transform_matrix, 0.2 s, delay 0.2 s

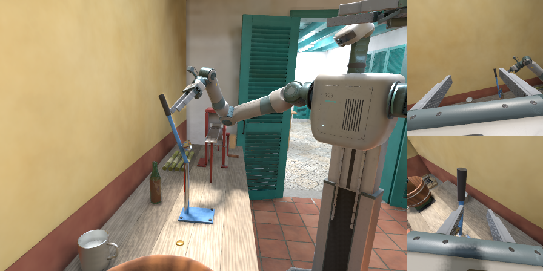R 579 -549 501, 78 6 -63, -11 -97 -23, 64. L 453 82 812, 60 -80 -8, -80 -60 1, 128. Camera 1174 420 640, -60 -76 -23, -79 62 2
right matrix: 0.619 -0.105 0.778 0.579 -0.243 -0.968 0.062 -0.549 0.747 -0.227 -0.625 0.501; gripper: 0.064
left matrix: 0.055 -0.801 0.595 0.453 -0.060 -0.598 -0.799 0.082 0.997 0.008 -0.081 0.812; gripper: 0.128

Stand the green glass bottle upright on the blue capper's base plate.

right matrix: 0.690 -0.344 0.637 0.595 -0.351 -0.929 -0.121 -0.592 0.633 -0.140 -0.761 0.384
left matrix: 0.054 -0.802 0.595 0.453 -0.059 -0.598 -0.799 0.082 0.997 0.008 -0.080 0.811
